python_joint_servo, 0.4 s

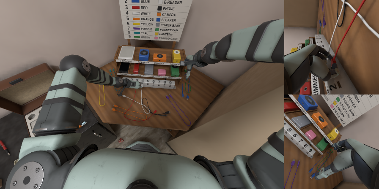R joints 159 3 6 114 6 -8 0, 529 -189 1094, 0 0 -100, 100 0 0, 81, tips 13 -10 103, 18 89 104, 3 90 105, -11 90 102. L joints 102 11 9 82 -34 3 -108, 586 94 834, 56 -4 -83, 2 100 -4, 6, tips 14 -26 90, 15 -50 92, 5 -38 53, -9 -36 48. Torso joints 760. Base. Head 5 58. Camera 123 7 1478, 52 5 -85, 10 -100 0
right.servo_j([2.781, 0.050, 0.096, 1.998, 0.110, -0.138, -0.006])
right.gripper.move(0.081)
right.move_thumb(0.013, -0.010, 0.103)
right.move_index(0.018, 0.089, 0.104)
right.move_middle(0.003, 0.090, 0.105)
right.move_ring(-0.011, 0.090, 0.102)
left.servo_j([1.787, 0.199, 0.160, 1.434, -0.590, 0.044, -1.893])
left.gripper.move(0.006)
left.move_thumb(0.014, -0.026, 0.090)
left.move_index(0.015, -0.050, 0.092)
left.move_middle(0.005, -0.038, 0.053)
left.move_ring(-0.009, -0.036, 0.048)
torso.move(0.760)
base.move(0.000, 0.000, 0.000)
head.move(0.095, 1.019)

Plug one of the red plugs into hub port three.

left.servo_j([1.776, 0.208, 0.163, 1.413, -0.602, 0.024, -1.886])
left.gripper.move(0.000)
left.move_thumb(0.015, -0.038, 0.085)
left.move_index(0.018, -0.037, 0.085)
left.move_middle(0.005, -0.037, 0.053)
left.move_ring(-0.009, -0.036, 0.047)
